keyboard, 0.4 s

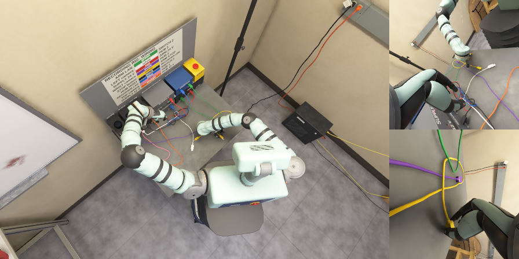R 249 1293 431, 40 82 -42, 72 0 69, 6, tips 12 26 104, 13 53 105, 5 37 63. L -129 1066 442, 0 100 0, -93 0 -36, 12, tips 13 -22 104, 13 -57 105, 5 -36 62. Base. Camera 1304, 5 94 34, 100 -6 0

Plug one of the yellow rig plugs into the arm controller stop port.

R> x6 thumb 0 3 0 index 1 -3 0 L> x1
